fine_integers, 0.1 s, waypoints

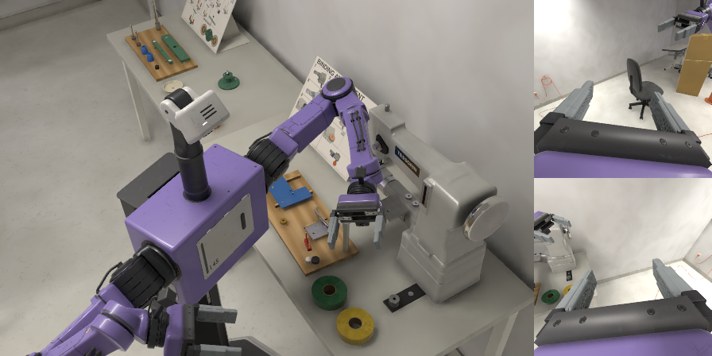R 400 -279 620, 73 62 -29, 69 -67 28, 94. L 436 91 546, 42 -91 -7, -89 -39 -25, 94. Base. Camera 878 -688 1627, -47 54 -70, 79 61 -6
39955,-27890,62009,-20527,-11258,-17011,9400,43643,9126,54550,14962,-12472,16388,9400,0,0,0

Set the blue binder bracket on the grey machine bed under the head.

40114,-27756,61987,-20546,-11269,-16988,9400,43805,9227,54480,14965,-12452,16381,9400,6,0,1455
